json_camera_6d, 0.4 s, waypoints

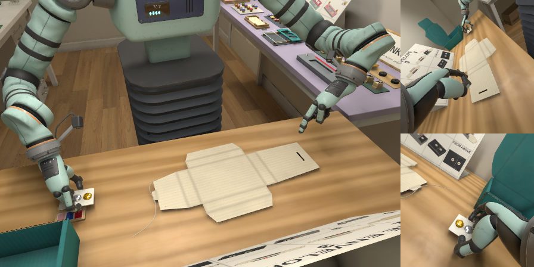R -262 143 610, 30 68 67, 25 62 -74, 25, tips 13 13 91, 13 65 92, 5 37 57. L 289 -24 676, 2 77 63, 78 -41 47, 0, tips 28 -65 79, 24 -92 102, 5 -34 54. Base. Camera 1290, -2 -78 -63
{"right": {"position": [-0.262, 0.143, 0.610], "rotation": [0.922, -0.388, -0.015, 0.250, 0.622, -0.742], "gripper": 0.025, "thumb": [0.013, 0.013, 0.091], "index": [0.013, 0.065, 0.092], "middle": [0.005, 0.037, 0.057]}, "left": {"position": [0.289, -0.024, 0.676], "rotation": [-0.625, -0.485, 0.611, 0.780, -0.410, 0.472], "gripper": 0.000, "thumb": [0.028, -0.065, 0.079], "index": [0.024, -0.092, 0.102], "middle": [0.005, -0.034, 0.054]}, "base": [0.000, 0.000, 0.000]}

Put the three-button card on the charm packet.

{"right": {"position": [-0.272, 0.167, 0.596], "rotation": [0.922, -0.386, -0.014, 0.248, 0.621, -0.744], "gripper": 0.022, "thumb": [0.013, 0.015, 0.090], "index": [0.013, 0.063, 0.091], "middle": [0.005, 0.037, 0.057]}, "left": {"position": [0.289, -0.023, 0.676], "rotation": [-0.625, -0.486, 0.611, 0.780, -0.410, 0.472], "gripper": 0.000, "thumb": [0.028, -0.065, 0.079], "index": [0.024, -0.093, 0.102], "middle": [0.005, -0.034, 0.054]}, "base": [0.000, 0.000, 0.000]}
